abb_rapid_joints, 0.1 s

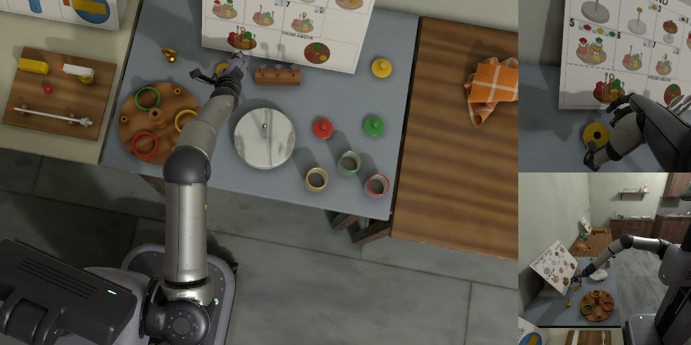R joints 110 -12 -9 70 -30 10 89, 691 -81 34, 30 47 -83, 84 -54 0, 37, tips 13 5 95, 13 73 96, 5 37 62, -9 34 56. Torso joints 696. Base. Camera 159 -289 1411, 19 4 -98, 20 -98 0
MoveAbsJ [110.0,-11.7,-8.6,70.3,-29.5,10.1,89.1], vmax, fine, tool0;
g_MoveTo 37.1;
Set_thumb [12.8,5.3,95.3];
Set_index [12.7,73.3,96.2];
Set_middle [5.1,36.7,62.5];
Set_ring [-8.6,33.9,55.9];
Set_torso [695.9];
Set_base [0.0,0.0,0.0];

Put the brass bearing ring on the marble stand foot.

MoveAbsJ [107.6,-12.4,-10.1,68.8,-28.7,11.0,89.6], vmax, fine, tool0;
g_MoveTo 37.2;
Set_thumb [12.9,4.9,95.4];
Set_index [12.7,73.8,96.3];
Set_middle [5.5,36.7,62.8];
Set_ring [-8.6,33.1,55.4];
Set_base [0.1,0.0,0.0];
